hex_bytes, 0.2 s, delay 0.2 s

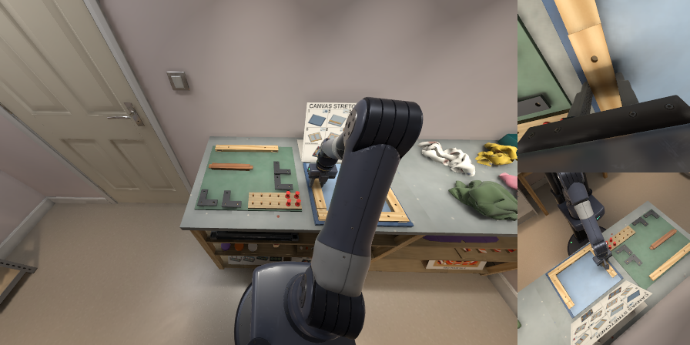R 270 650 486, 0 100 1, 100 0 -2, 39. Base. Camera 682, 0 76 65, 100 0 0

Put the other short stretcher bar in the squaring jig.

7CA7FF7FF800800800BA5800800800
